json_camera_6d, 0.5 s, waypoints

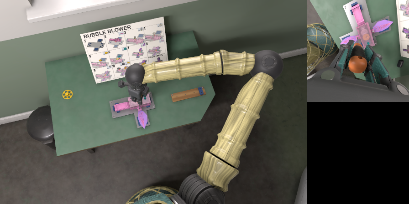R -67 -24 1280, 0 35 94, 42 -85 32, 30. Base. Camera 2141, 0 -35 -94
{"arm": {"position": [-0.067, -0.024, 1.280], "rotation": [-0.908, -0.391, 0.147, 0.418, -0.851, 0.317], "gripper": 0.030}, "base": [0.000, 0.000, 0.000]}

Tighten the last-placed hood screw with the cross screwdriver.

{"arm": {"position": [-0.070, -0.028, 1.282], "rotation": [-0.835, 0.516, -0.191, -0.550, -0.784, 0.290], "gripper": 0.020}, "base": [0.000, 0.000, 0.000]}
